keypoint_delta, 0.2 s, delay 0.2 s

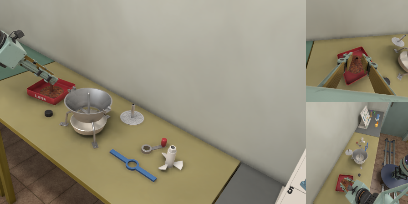R -361 630 1055, 58 71 41, 58 0 -81, 39. Camera 714, 7 55 83, 99 -12 0

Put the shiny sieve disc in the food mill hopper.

R536448490500502495497503493
